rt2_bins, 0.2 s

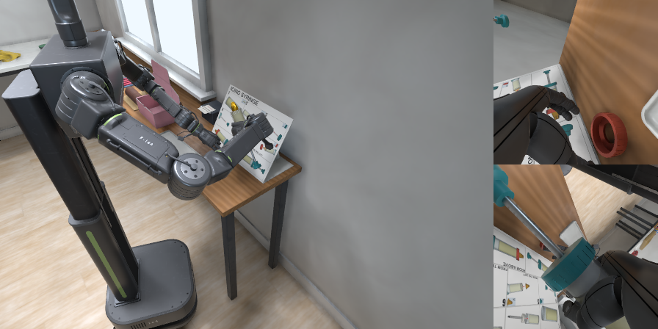R 529 -40 1129, 46 82 -34, -84 28 -47, 0, tips 13 31 101, 17 47 103, 4 35 98, -11 41 100, -23 54 91. L 438 162 910, 46 27 -85, -50 86 1, 65, tips 13 0 105, 20 -78 105, 5 -78 105, -8 -34 55, -18 -32 50. Base. Camera 283 -918 1725, 21 74 -64, 96 -27 0

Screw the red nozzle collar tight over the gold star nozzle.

0 128 128 128 128 128 128 255 128 128 128 128 128 128 128 128 128 128 128 128 128 128 128 128 128 123 128 128 128 49 128 128 128 128 128 128 128 128 128 128 128 128 128 128 128 128 128 128
